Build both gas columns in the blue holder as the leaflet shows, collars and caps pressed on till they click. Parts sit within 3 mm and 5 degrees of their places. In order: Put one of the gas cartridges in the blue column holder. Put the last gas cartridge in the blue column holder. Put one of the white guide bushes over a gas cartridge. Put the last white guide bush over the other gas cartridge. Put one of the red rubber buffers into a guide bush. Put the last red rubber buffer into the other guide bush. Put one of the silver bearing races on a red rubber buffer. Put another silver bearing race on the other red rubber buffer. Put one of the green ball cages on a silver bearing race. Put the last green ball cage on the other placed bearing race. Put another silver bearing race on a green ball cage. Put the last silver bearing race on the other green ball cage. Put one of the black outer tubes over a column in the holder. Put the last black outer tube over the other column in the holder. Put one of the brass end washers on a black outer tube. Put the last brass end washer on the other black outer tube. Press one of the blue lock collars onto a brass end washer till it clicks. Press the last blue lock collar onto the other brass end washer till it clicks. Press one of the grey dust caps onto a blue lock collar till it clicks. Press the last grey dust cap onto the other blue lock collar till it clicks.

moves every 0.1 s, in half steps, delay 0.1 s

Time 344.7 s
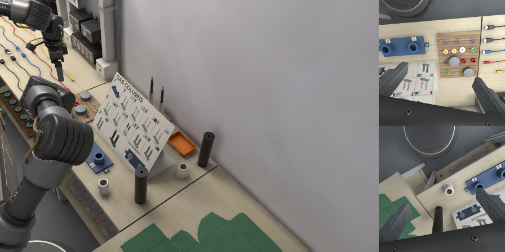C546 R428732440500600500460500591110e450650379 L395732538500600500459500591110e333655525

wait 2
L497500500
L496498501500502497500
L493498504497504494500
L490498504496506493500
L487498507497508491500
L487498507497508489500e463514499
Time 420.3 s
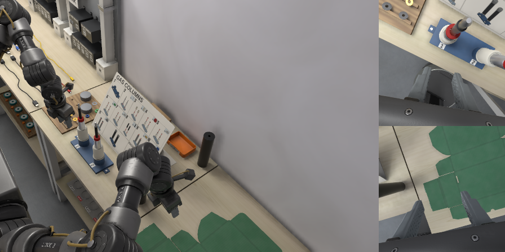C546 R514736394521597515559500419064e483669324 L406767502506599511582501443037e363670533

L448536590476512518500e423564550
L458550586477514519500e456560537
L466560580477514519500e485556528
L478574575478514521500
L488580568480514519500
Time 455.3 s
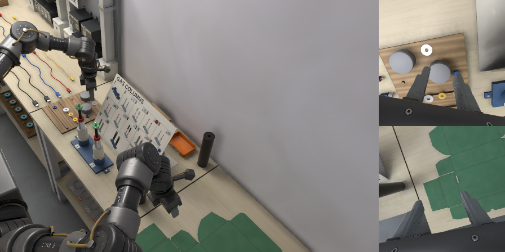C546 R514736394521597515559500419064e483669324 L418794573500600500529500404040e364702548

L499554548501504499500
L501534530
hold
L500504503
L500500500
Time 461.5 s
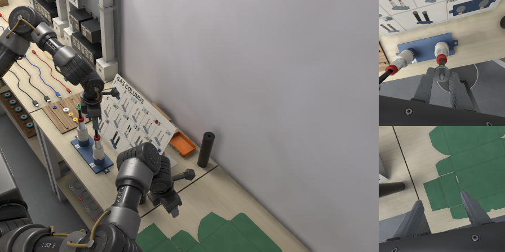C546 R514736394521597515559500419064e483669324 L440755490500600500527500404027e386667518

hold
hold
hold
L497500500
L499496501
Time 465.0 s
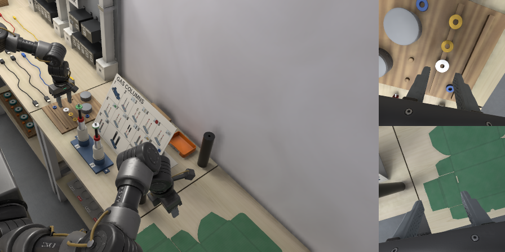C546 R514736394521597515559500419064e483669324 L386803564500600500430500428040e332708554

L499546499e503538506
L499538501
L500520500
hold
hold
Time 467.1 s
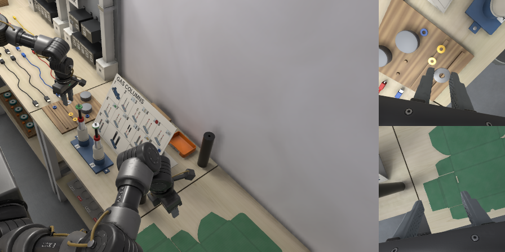C546 R514736394521597515559500419064e483669324 L397782548500600501461501408027e338698551

L538408441499462501500e535416464
L539410443500462500500e533424462
L539410443500462500500e530422457
L538410441500464500500e530424451
L539412440497464500500e530432451
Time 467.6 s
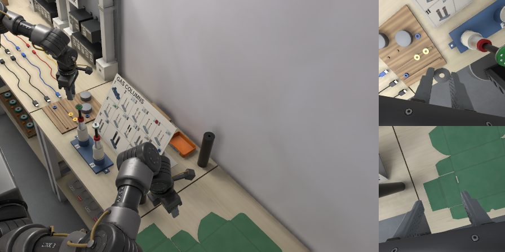C546 R514736394521597515559500419064e483668324 L407758532500600501494501400027e346678542

L542422437497462500500e533436448
L543436436500464500500e538440447
L539460443500470500500e537460458
L532482452500478500500
L517496472
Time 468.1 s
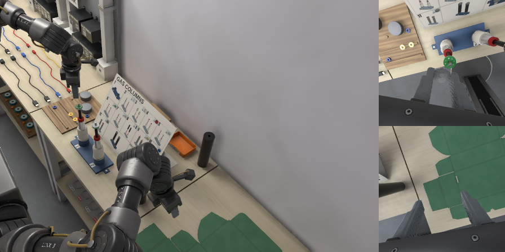C546 R514736394521597515559500419064e483668324 L417742516500600500524500403027e355662529

hold
hold
hold
L500514500
L501530501
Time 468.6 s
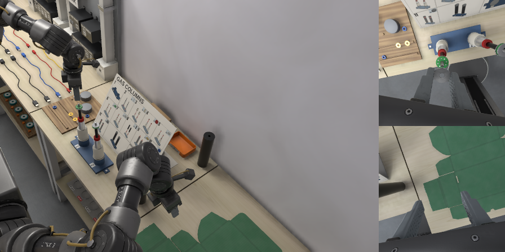C546 R514736394521597515559500419064e483668324 L418742514500600500527500404027e358661528

L501540501
L500540503
L499534501
L499526499
L499524499
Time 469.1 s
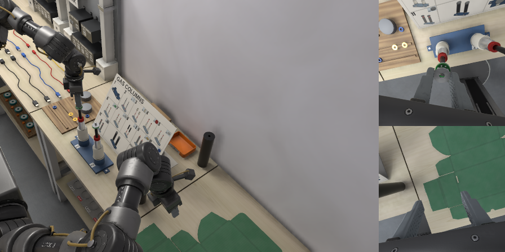C546 R514736394521597515559500419064e483668324 L418751515500600500527500404027e360666531

L500522500
L500514500
hold
hold
hold
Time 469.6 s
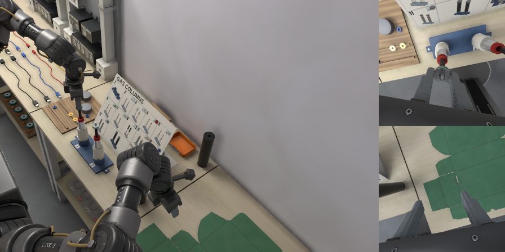C546 R514736394521597515559500419064e483668324 L418755514500600500527500404027e361668533

L500502500500498500513
hold
hold
hold
L500494500
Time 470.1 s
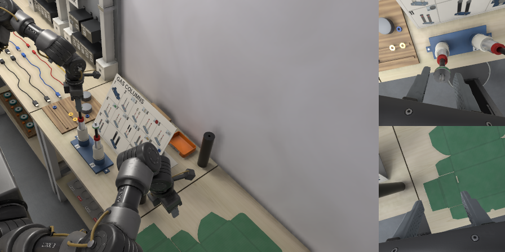C546 R514736394521597515559500419064e483669324 L418755514500600500528500404040e361668533

L501476499500502500500
L507458493500504497500
L533458471500512492500e509472475
L562470446503520486500e532476469
L580478431503526483500e547482465
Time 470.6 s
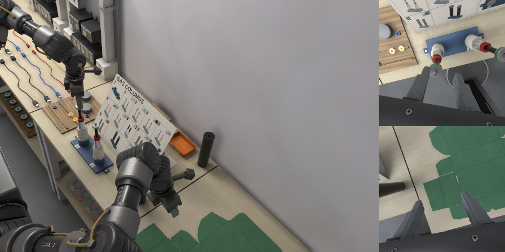C546 R514735394521597515559500419064e483668324 L423748511504600500522499402040e361665530

L586482425502528482503e550490468
L586486425500528480500e550494471
L585494426500528477507e551500475
L585502424498530477500e554508478
L586510422496530479506e555516480
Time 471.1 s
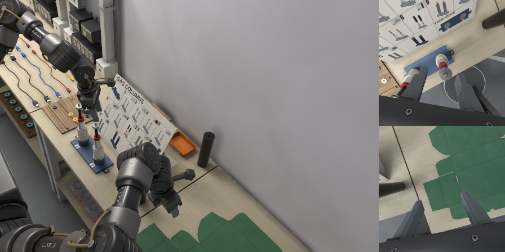C546 R514736394521597515559500419064e483668324 L445744491521598499497499400047e374662521

L585518424495528480500e558524483
L583524425493528479506e560530484
L582526426493528479500
L582528426493528479507
L580528425493528479500
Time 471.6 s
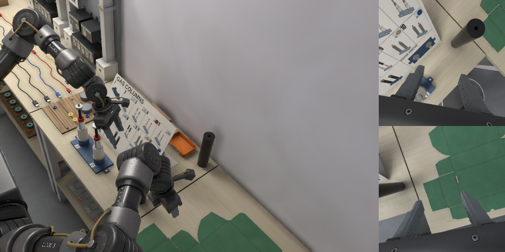C546 R514736394521597515559500419064e483668324 L466750471536592486471497404065e390668515

L580526425493528479505
L579526426493528479500
L575524430495526480503e551542473
L562520443495520483500e541534474
L544514460496514487500
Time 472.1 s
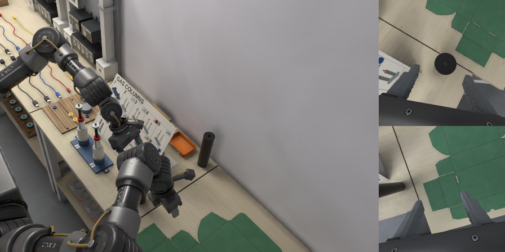C546 R514736394521597515559500419064e483668324 L486756451546584472448499415074e405679509

L523506481
hold
L499500501499500499500
hold
L499504501
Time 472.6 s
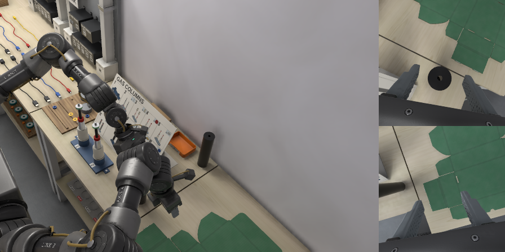C546 R514736394521597515559500419064e483668324 L490758447548582468444500417074e409683506

L496522501
L493544501
L500566497
L509574494
L511570492
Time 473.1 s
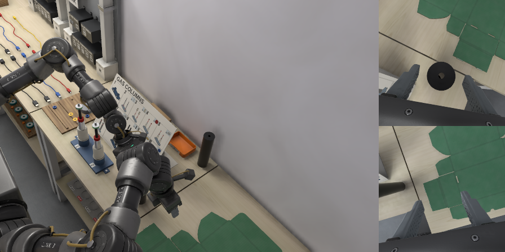C546 R514736394521597515559500419064e483669324 L490768447548582468444500417074e411688507

L510558493
L506532494
L501510499
hold
L499500501500500500465
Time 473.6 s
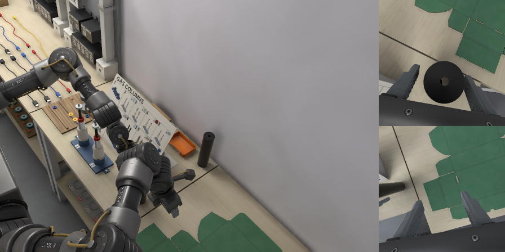C546 R514736394521597515559500419064e483668324 L492778446548582468444500417074e415696506

hold
L500500500
hold
hold
hold
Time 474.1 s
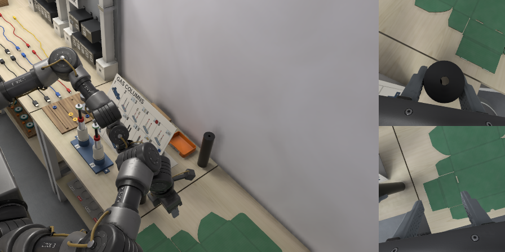C546 R514736394521597515559500419064e483669324 L492778446548582468444500417049e415697506

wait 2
L499476501
L494450508
L483426528e463444519
L465418550
L457414567
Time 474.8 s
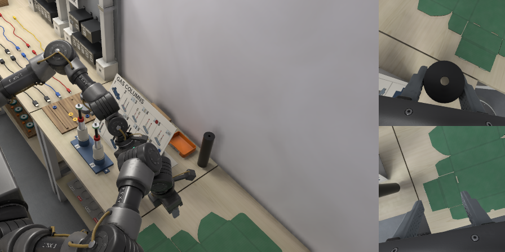C546 R515736394521597515559500419064e483669324 L489768449547582468444500417049e412691508

L455416571
L456418573
L456418570
L456416570
L455416569
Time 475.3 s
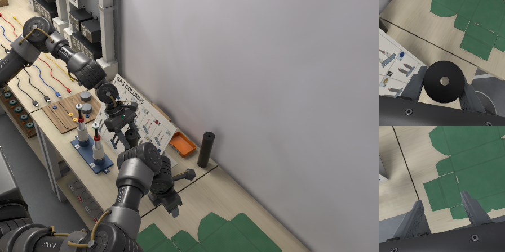C546 R515736394521597515559500419064e483669324 L478747468547582468444500417049e394678520

L456418570e423462524
L455420571e423464521
L452420571e423470519
L448422570e423474519
L440428567e419478517
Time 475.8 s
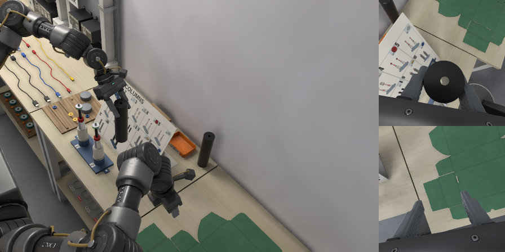C546 R515736394521597515559500419064e483668324 L467727486547582468444500417049e374669528

L430434565e416482517
L418444562e411490517
L411452558e406496518
L404464554e402502517
L399474548e401508515
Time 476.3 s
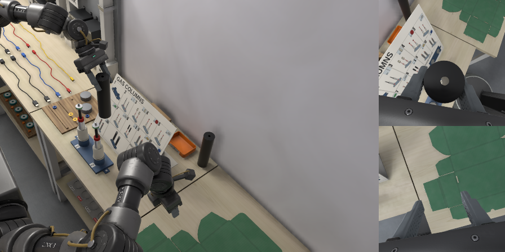C546 R514736394521597515559500419064e483669324 L447713503548582468444500417049e351665532

L395484541e399516514
L400490532e406522513
L416494526e423522510
L439496517e445518506
L469498508e470508501
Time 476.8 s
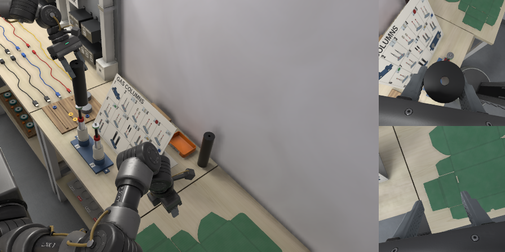C546 R514736394521597515559500419064e483669324 L423710512548582468444500417049e327669536

hold
hold
hold
L499526501
L499558501
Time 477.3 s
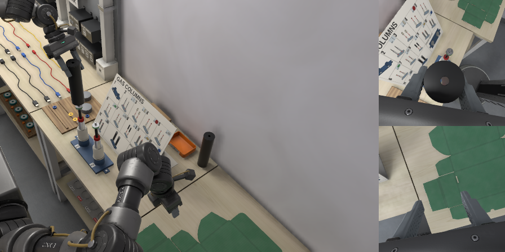C546 R515736394521597515559500419064e483668324 L421711513548582468444500417049e324670537

L499584501
L500592500
L499594499e502540523
L500594497e504536521
L499586499e507534518
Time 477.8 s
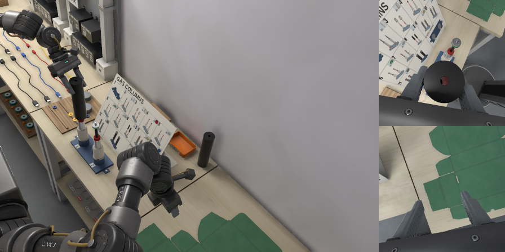C546 R514736394521597515559500419064e483668324 L421734513548582468444500417049e324681543

L499576499e507532516
L497558500e505524511
L499542499
L499536499
L499538499
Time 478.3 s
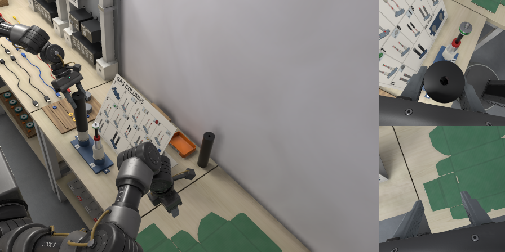C546 R514736394521597515559500419064e483668324 L421751513547582468444500417049e325688547

L499538499
L499534501
L499528501
L499522499
L499518499e503518506
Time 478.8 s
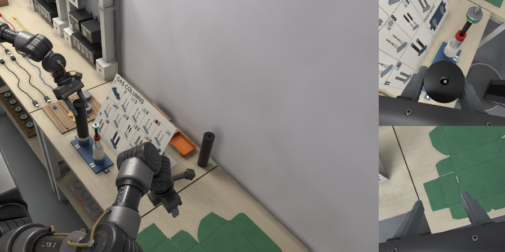C546 R514736394521597515559500419064e483668324 L421761513548582468444500417049e327693549

L499518499e504524507
L500510500e504516504
Le501504501
hold
hold
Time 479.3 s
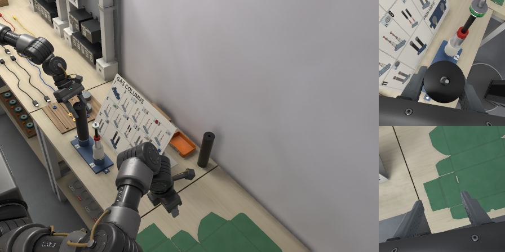C546 R514736394521597515559500419064e483668324 L421764513548582468444500417049e328697550

R510506524503498497500 L499502499500500500520
R520512553506496494500 L497498500
R531518581510494490500 L489482508
R537522601513490487500 L479462515
R539524610512490486500e523508572 L467444521
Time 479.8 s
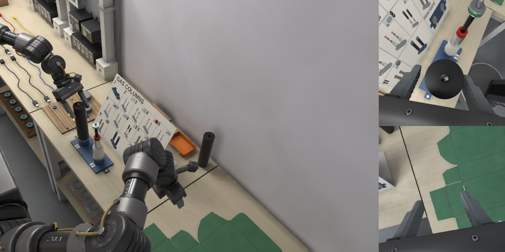C546 R519739406525595520562501421064e486669331 L420762514548582468444500417069e326696550

R542522612513490485500e520508578 L463432522501498501500
R542522612513488485500 L469416519501486504500
R542522612516488485500 L476404515501476507500e475456477
R544524611516490485500 L481396510501470510500e485442473
R543524614516490485503 L482392507503466511500e493434467
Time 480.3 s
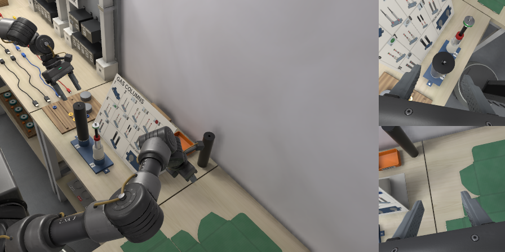C546 R531745435534588533569501428064e493673351 L412741519549583474454499411069e316691546

R542524615514488486500 L480390508503464511500e499430465
R541522614516488488505 L480392511503464511500e503428460
R541520614517490486500 L481400512503464511500e509428458
R542522612517490486500 L484410512503464511500e512430455
R542522612517490486500 L486428517501462513500
